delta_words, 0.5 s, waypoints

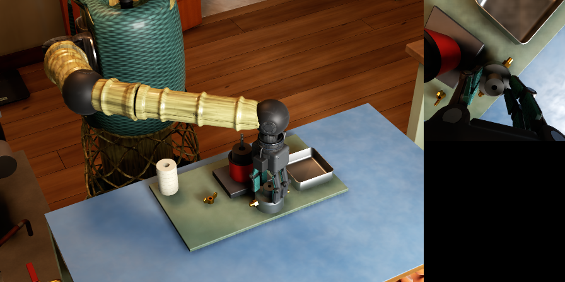R 107 1245 1340, 0 100 1, 73 1 -68, 56. Camera 2171, -2 63 78, 100 3 0

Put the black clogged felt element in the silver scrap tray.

R up 25 tipaway 0
